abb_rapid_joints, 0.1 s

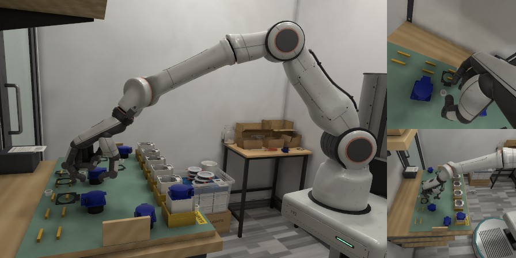R joints 30 33 85 10 32 -27, 724 -315 70, 3 10 -100, 92 -40 -1, 18, tips 24 38 155, 25 92 157, 9 61 105, -14 57 94, -31 55 84. Torso joints 471. Base. Camera 835 445 380, -48 -85 -19, -87 48 5
MoveAbsJ [30.2,33.0,84.7,10.3,32.0,-26.6], vmax, fine, tool0;
g_MoveTo 17.5;
Set_thumb [23.8,38.2,155.3];
Set_index [24.7,92.5,156.7];
Set_middle [8.9,61.4,105.4];
Set_ring [-13.9,57.3,93.6];
Set_little [-30.7,55.3,84.3];
Set_torso [470.6];
Set_base [0.0,0.0,0.0];

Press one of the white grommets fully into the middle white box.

MoveAbsJ [29.5,34.7,85.1,11.6,28.6,-25.4], vmax, fine, tool0;
g_MoveTo 12.1;
Set_thumb [24.5,41.5,155.1];
Set_index [24.7,89.4,156.5];
Set_middle [8.5,61.7,106.2];
Set_ring [-14.0,57.3,93.8];
Set_little [-30.0,55.6,84.0];
